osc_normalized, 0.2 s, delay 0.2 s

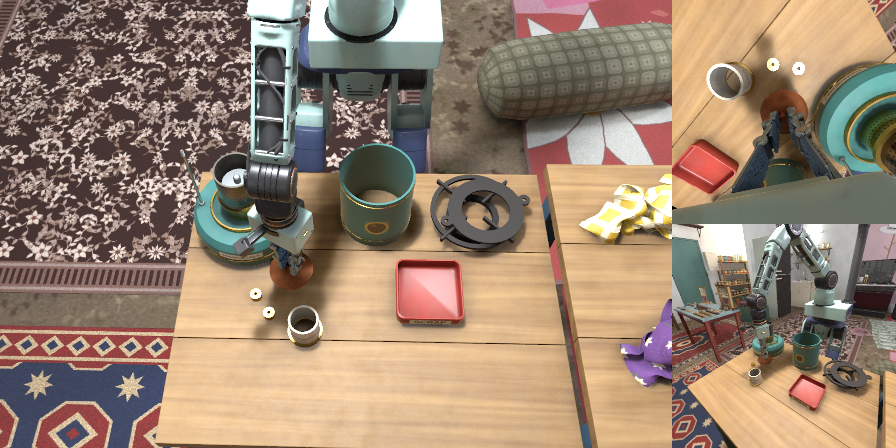R 503 -127 90, -1 0 -100, -48 -88 1, 14. Base. Camera 1042 11 1134, -51 -4 -86, -4 100 -3

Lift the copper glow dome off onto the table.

[0.001, 0.000, -0.082, 0.000, 0.000, 0.000, 1.00, 0.000, 0.000, 0.000]
